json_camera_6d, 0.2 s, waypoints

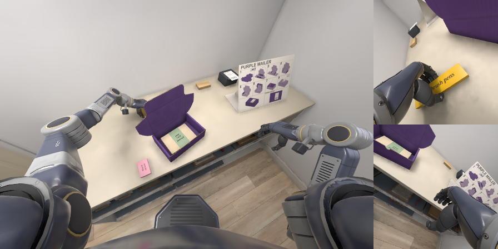R 357 73 550, 0 59 81, -42 -73 53, 60, tips 15 10 125, 21 85 126, 4 84 125, -12 85 122, -27 87 110. L -261 -65 826, 6 56 83, -89 41 -21, 39, tips 16 -19 124, 21 -73 125, 4 -73 125, -12 -73 122, -27 -69 109. Base. Head 0 54. Camera 653, 0 -59 -81
{"right": {"position": [0.357, 0.073, 0.550], "rotation": [-0.906, 0.346, -0.245, -0.424, -0.733, 0.531], "gripper": 0.060, "thumb": [0.015, 0.010, 0.125], "index": [0.021, 0.085, 0.126], "middle": [0.004, 0.084, 0.125], "ring": [-0.012, 0.085, 0.122], "little": [-0.027, 0.087, 0.110]}, "left": {"position": [-0.261, -0.065, 0.826], "rotation": [0.460, 0.718, -0.522, -0.886, 0.411, -0.214], "gripper": 0.039, "thumb": [0.016, -0.019, 0.124], "index": [0.021, -0.073, 0.125], "middle": [0.004, -0.073, 0.125], "ring": [-0.012, -0.073, 0.122], "little": [-0.027, -0.069, 0.109]}, "base": [0.000, 0.000, 0.000], "head": [0.000, 0.941]}

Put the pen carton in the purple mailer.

{"right": {"position": [0.357, 0.073, 0.550], "rotation": [-0.906, 0.346, -0.245, -0.424, -0.733, 0.531], "gripper": 0.060, "thumb": [0.015, 0.009, 0.125], "index": [0.021, 0.085, 0.126], "middle": [0.004, 0.085, 0.125], "ring": [-0.012, 0.086, 0.122], "little": [-0.027, 0.086, 0.110]}, "left": {"position": [-0.268, -0.079, 0.799], "rotation": [0.461, 0.719, -0.521, -0.885, 0.413, -0.213], "gripper": 0.024, "thumb": [0.016, -0.040, 0.119], "index": [0.021, -0.060, 0.122], "middle": [0.004, -0.066, 0.123], "ring": [-0.013, -0.070, 0.121], "little": [-0.027, -0.069, 0.109]}, "base": [0.000, 0.000, 0.000], "head": [0.001, 0.939]}
